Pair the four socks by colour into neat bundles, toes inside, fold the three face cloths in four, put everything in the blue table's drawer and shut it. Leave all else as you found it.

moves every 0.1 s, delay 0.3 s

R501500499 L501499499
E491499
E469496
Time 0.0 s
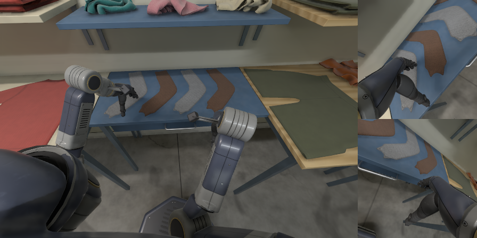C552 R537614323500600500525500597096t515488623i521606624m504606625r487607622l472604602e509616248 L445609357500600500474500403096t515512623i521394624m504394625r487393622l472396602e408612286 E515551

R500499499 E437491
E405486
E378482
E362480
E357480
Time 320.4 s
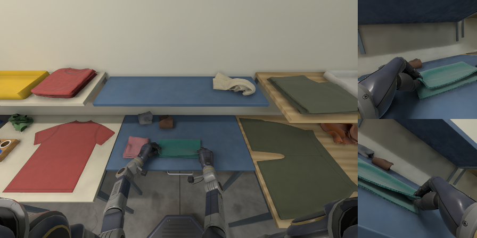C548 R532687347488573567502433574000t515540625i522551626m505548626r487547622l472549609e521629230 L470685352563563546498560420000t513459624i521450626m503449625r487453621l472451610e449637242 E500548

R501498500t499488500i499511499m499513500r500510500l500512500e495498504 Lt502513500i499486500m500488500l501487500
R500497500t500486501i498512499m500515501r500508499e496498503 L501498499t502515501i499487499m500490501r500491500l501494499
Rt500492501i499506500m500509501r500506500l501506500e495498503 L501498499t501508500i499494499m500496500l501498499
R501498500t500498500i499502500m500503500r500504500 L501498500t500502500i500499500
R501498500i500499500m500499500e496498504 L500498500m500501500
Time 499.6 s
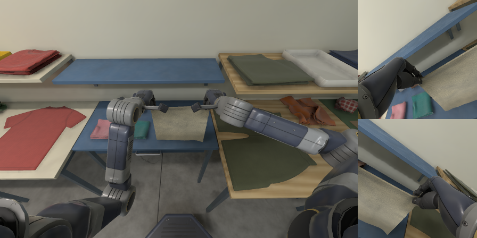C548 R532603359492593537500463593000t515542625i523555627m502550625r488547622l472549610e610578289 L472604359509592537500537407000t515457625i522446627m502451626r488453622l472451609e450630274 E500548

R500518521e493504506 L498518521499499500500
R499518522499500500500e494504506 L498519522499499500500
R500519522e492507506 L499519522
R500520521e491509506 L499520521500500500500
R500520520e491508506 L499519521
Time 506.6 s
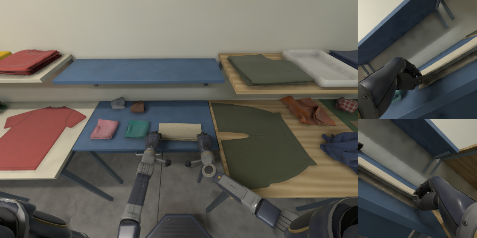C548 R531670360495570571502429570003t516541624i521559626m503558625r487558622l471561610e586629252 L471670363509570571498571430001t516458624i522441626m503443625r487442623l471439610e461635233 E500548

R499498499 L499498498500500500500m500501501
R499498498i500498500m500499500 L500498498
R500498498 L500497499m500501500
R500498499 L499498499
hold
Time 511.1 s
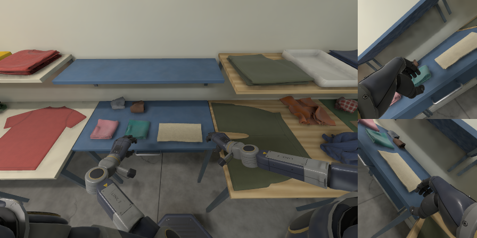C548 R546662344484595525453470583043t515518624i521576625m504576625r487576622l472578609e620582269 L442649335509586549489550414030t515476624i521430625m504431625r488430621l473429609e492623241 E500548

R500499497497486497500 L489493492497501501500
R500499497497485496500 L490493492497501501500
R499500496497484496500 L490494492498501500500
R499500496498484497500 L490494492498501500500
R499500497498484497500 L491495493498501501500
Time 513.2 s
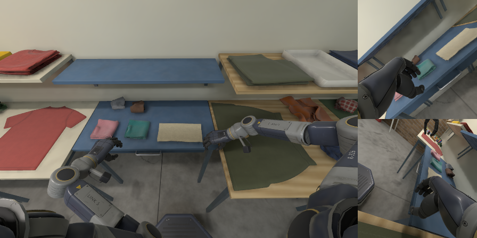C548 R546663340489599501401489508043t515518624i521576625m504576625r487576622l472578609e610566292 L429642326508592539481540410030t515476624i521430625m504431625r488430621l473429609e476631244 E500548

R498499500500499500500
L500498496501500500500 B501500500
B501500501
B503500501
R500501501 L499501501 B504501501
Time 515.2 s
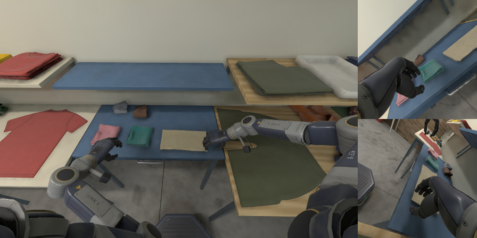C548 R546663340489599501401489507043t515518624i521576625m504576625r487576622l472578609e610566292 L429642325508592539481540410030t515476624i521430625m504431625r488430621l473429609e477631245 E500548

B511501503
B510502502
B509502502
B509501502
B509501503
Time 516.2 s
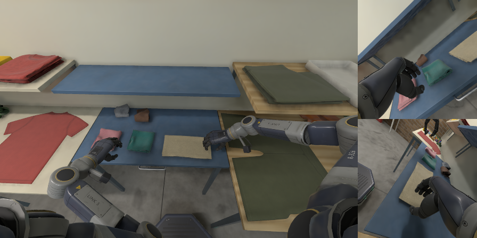C548 R546663340489599501401489507043t515518624i521576625m504576625r487576622l472578609e610566292 L429642325508592539481540410030t515476624i521430625m504431625r488430621l473429609e477631244 E500548

B505501501
B504501501
B503501501
B502500501
B501500500
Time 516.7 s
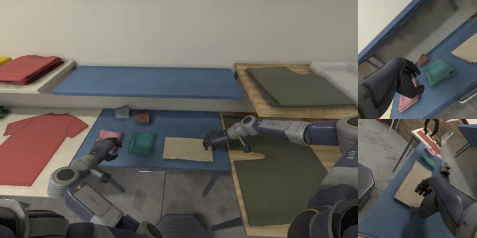C548 R546663340489599501401489507043t515518624i521576625m504576625r487576622l472578609e610566292 L429642325508592539481540410030t515476624i521430625m504431625r488430621l473429609e477631244 E500548

hold
hold
hold
hold
hold
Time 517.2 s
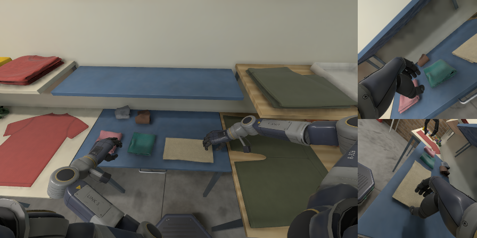C548 R546663340489599501401489507043t515518624i521576625m504576625r487576622l472578609e610566292 L429642325508592539481540410030t515476624i521430625m504431625r488430621l473429609e477631244 E500548

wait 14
Re505512493
Re509523486
Re509527483
Re506529484
Re504530483
Re501531484
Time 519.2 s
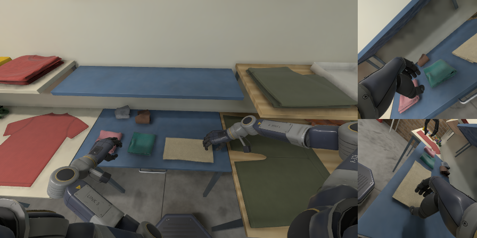C548 R546663340489599501401489507043t515518624i521576625m504576625r487576622l472578609e612570288 L429642325508592539481540410030t515476624i521430625m504431625r488430621l473429609e477631244 E500548

Re498533484
Re495534484
Re492534485
Re488534486
Re485534487
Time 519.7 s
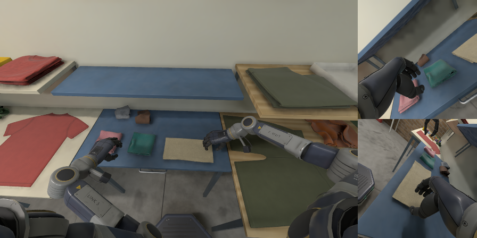C548 R546663340489599501401489507043t515518624i521576625m504576625r487576622l472578609e613587279 L429642325508592539481540410030t515476624i521430625m504431625r488430621l473429609e477631244 E500548

Re482533489
Re479532490
Re476530492
Re474527494
Re473523496
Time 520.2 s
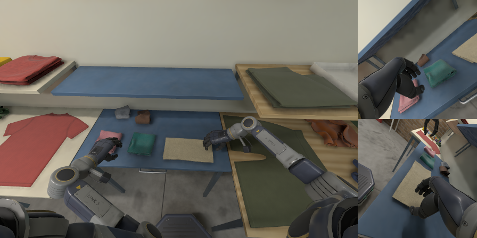C548 R546663340489599501401489507043t515518624i521576625m504576625r487576622l472578609e607606271 L429642326508592539481540410030t515476624i521430625m504431625r488430621l473429609e476631244 E500548

hold
Re494505500
hold
hold
hold
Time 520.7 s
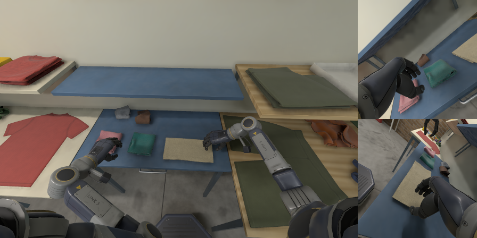C548 R546663340489599501401489507043t515518624i521576625m504576625r487576622l472578609e595619267 L429642326508592539481540410030t515476624i521430625m504431625r488430621l473429609e477631244 E500548

R499501499
R499503500
R498506501
R498509501
R498511501
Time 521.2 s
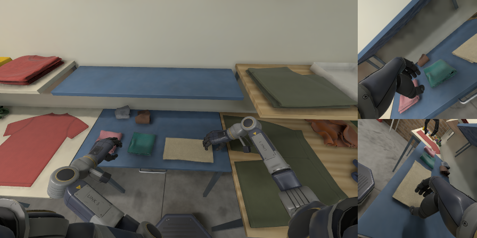C548 R546663340489599501401489507043t515518624i521576625m504576625r487576622l472578609e594620267 L429642326508592539481540410030t515476624i521430625m504431625r488430621l473429609e477631244 E500548

R497511501
R497511501
R498510501
R498507501
R498504500
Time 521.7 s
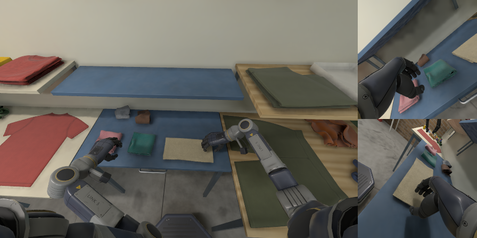C548 R545669341489599501401489507043t515518624i521576625m504576625r487576622l472578609e593620268 L429642326508592539481540410030t515476624i521430625m504431625r488430621l473429609e477631244 E500548

hold
R500500499
hold
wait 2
R499501499
hold
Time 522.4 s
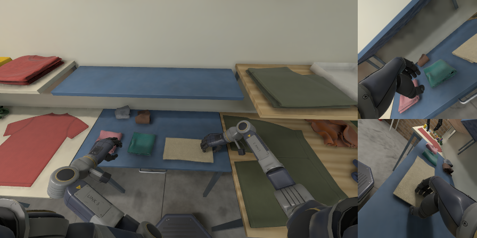C548 R545672342489599501401489507043t515518624i521576625m504576625r487576622l472578609e592621269 L429642326508592539481540410030t515476624i521430625m504431625r488430621l473429609e477631244 E500548

hold
R500501499
hold
hold
R499501499m500499500
hold
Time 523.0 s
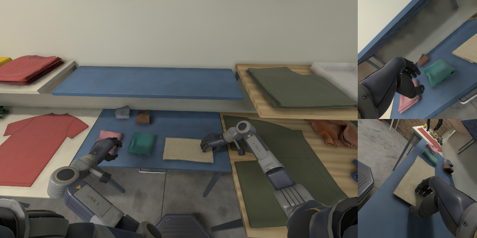C548 R545673342489599501401489507043t515518624i521576625m504576625r487576622l472578609e591621269 L429642326508592539481540410030t515476624i521430625m504431625r488430621l473429609e477631244 E500548

R499502499
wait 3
Rt500505500i500496500m500495500r500494500l500494500
R499501499
Ri500496500m500495500r500494500l501494500
R498501499t500505500i500496500m500495500r500494500l501494500
R498501499i500496500m500495500r500494500l500495500
R498501499t500504500i500496500m500495500r500494500l500495500
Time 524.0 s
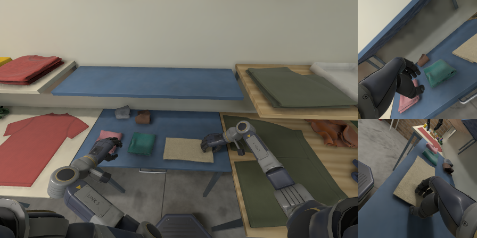C548 R545673342489599501401489507038t515520624i521573625m504573625r487572622l472574609e591621269 L429642326508592539481540410030t515476624i521430625m504431625r488430621l473429609e477631244 E500548

Rt500505500i500496500m500495500r500494500l500495500
R499501499t500505500i500496500m500495500r500494500l500495500
R498501499t500505500i500496500m500495500r500494500l500495500
Rt500505500i500495500m500495500r500494499l500495500
R499501499t500505500i500495500m500495500r500493499l500495500
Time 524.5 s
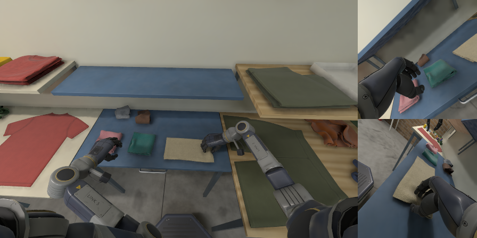C548 R544673342489599501401489507028t515525625i521568625m504567625r487563622l472566609e591621269 L429642326508592539481540410030t515476624i521430625m504431625r488430621l473429609e477631244 E500548

R499502499t500505500i500495500m500494500r500494500l500495500
R499502499t500505500i500495500m500494500r500495500l500495500
R499501499t500506500i500495500m500494500r500494500l500495500
Rt500506500i500494500m500494500r500494499l500495500
Rt500508499i500494499m500493499l500495500
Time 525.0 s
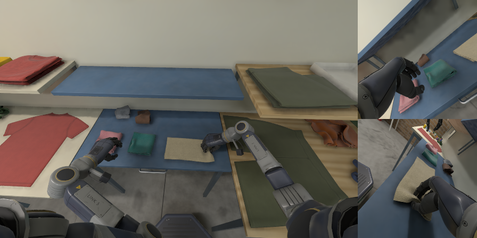C548 R543673342489599501401489507014t515532625i521562625m504561626r487554622l472558609e591621269 L429642326508591539481540410030t515476624i521430625m504431625r488430621l473429609e477631244 E500548

Rt500504499i500492499m500499499l500495500
Ri500492499
Rt500506498i500495499m500497498r501501500l501499500
Rt502521494i499491496m500493498l501502500
Rt504535485i499484492m500489496
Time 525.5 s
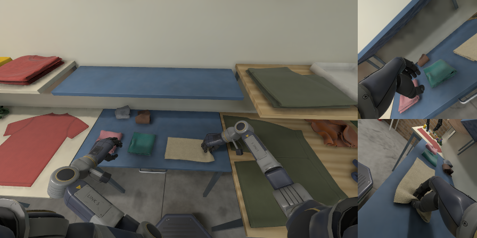C548 R542673342489599501401489507009t515534626i521558626m504557627r487548621l472551609e591621269 L429642326508591539481540410030t515476624i521430625m504431625r488430621l473429609e477631244 E500548

Rt506543477i498478489m501487494
hold
Rt505539478
R499501498500499499500
R498500498
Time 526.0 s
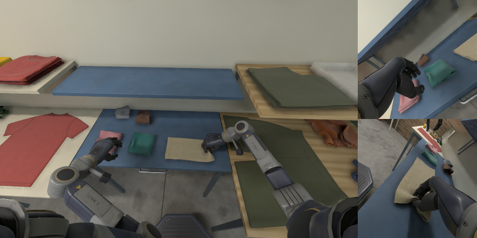C548 R543673342489599501401489507002t515538625i522556626m504555626r488549621l473551609e591621269 L429642326508592539481540410030t515476624i521430625m504431625r488430621l473429609e477631244 E500548

R497497498500499498500
R495492499501499497500
R492487499502500497500i495480490
R489484500503500497500t504538479
R487484500504500496500
